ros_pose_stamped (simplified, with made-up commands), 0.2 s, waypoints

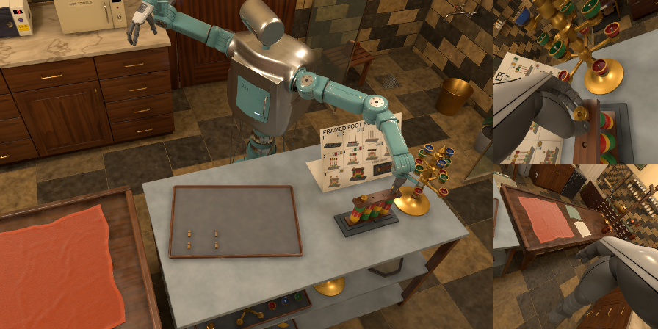R 445 -363 1315, 0 0 -100, 100 0 0, 96, tips 15 -12 123, 21 106 124, 4 106 125. L 140 764 997, 15 2 -99, 98 12 15, 30, tips 15 -24 125, 24 -69 125, 6 -69 126. Base. Camera 1384 906 2281, -54 -39 -75, -64 76 7
right_pose: {position: {x: 0.4446, y: -0.3631, z: 1.3148}, orientation: {x: -0.707, y: -0.707, z: 0.000, w: 0.000}}
right_gripper: {position: 0.0960}
right_thumb: {thumb_x: 0.0150, thumb_y: -0.0120, thumb_z: 0.1231}
right_index: {index_x: 0.0212, index_y: 0.1056, index_z: 0.1243}
right_middle: {middle_x: 0.0040, middle_y: 0.1063, middle_z: 0.1253}
left_pose: {position: {x: 0.1397, y: 0.7635, z: 0.9968}, orientation: {x: 0.661, y: 0.747, z: 0.057, w: 0.048}}
left_gripper: {position: 0.0297}
left_thumb: {thumb_x: 0.0148, thumb_y: -0.0243, thumb_z: 0.1248}
left_index: {index_x: 0.0242, index_y: -0.0688, index_z: 0.1251}
left_middle: {middle_x: 0.0065, middle_y: -0.0693, middle_z: 0.1256}
base: {forward: 0.0000, left: 0.0000, turn_left: 0.000}

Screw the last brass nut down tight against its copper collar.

right_pose: {position: {x: 0.4447, y: -0.3630, z: 1.3148}, orientation: {x: -0.707, y: -0.707, z: 0.000, w: 0.000}}
left_pose: {position: {x: 0.1392, y: 0.7642, z: 0.9972}, orientation: {x: 0.663, y: 0.744, z: 0.057, w: 0.048}}
left_gripper: {position: 0.0189}
left_thumb: {thumb_x: 0.0148, thumb_y: -0.0313, thumb_z: 0.1248}
left_index: {index_x: 0.0243, index_y: -0.0648, index_z: 0.1261}
left_middle: {middle_x: 0.0065, middle_y: -0.0633, middle_z: 0.1257}
